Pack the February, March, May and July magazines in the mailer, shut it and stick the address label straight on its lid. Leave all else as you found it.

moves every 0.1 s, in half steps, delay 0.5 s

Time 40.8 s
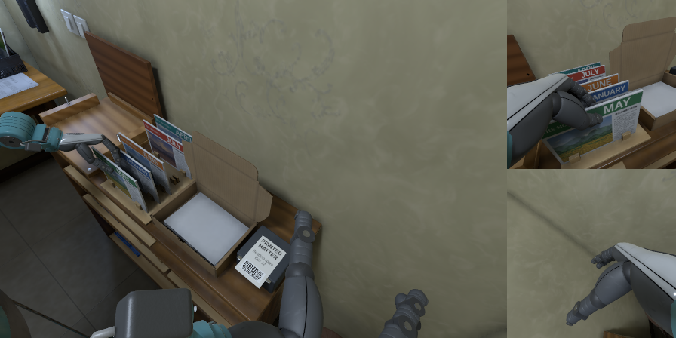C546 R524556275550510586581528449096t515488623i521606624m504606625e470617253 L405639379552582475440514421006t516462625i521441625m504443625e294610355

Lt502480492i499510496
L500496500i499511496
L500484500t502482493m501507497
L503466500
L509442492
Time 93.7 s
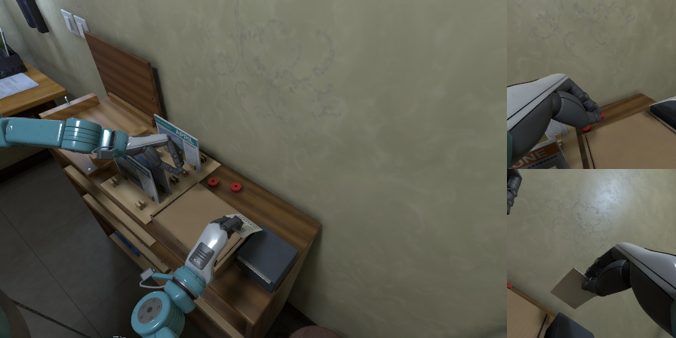C546 R491630329545555570535417544000t515541625i521554625m504554625e488604220 L455626368558578479440524424000t514460624i522451625m505450625e341606373

R483506514500500500500 Lt500496499
Lt501496499
R499500502
hold
hold
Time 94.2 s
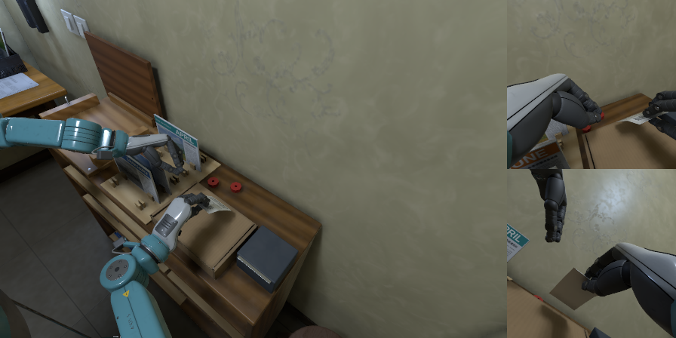C546 R471634347546555570535417543000t515541625i521554625m504554625e478614241 L455626368558578479440524424000t514460624i522451625m505450625e341606373

R501510498 L517516496497500503500
R500522497500502500500 L536534488494500508500e542504493
R498534496498502499500 L558552481490500512500t500496499
R497540495 L573564478488500514500
R492546488 L573570475488500514500
R487548484 L565566476491500511500
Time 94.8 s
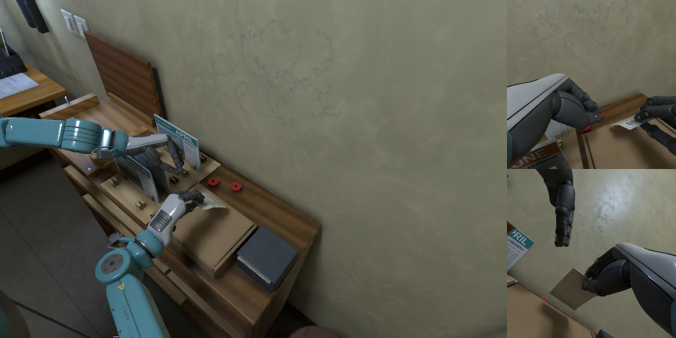C546 R469635349546555569535417543000t515541625i521554625m504554625e477615244 L455626368558578479440524424000t514460624i522451625m505450625e341606373

R486546486e486516498 L548562477495500506500
R489542488 L531558479
R495528493 L517550486
R498514496 L509542492
L503530497
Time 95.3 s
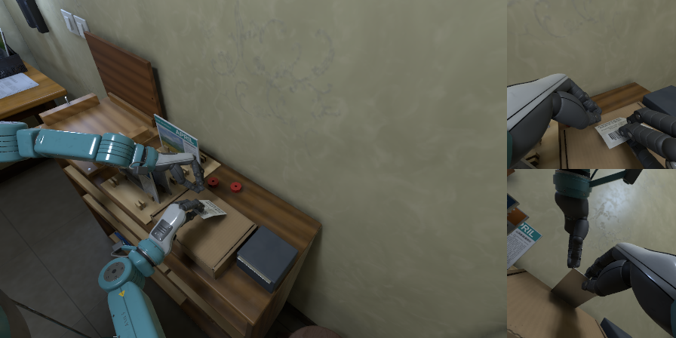C546 R468644347547556569535417544000t515541625i521554625m504554625e474619243 L470640363550582471438511422000t514460624i522451625m505450625e358609367

L500516500
hold
L498508499500500503500
Li501498500
Li501498500
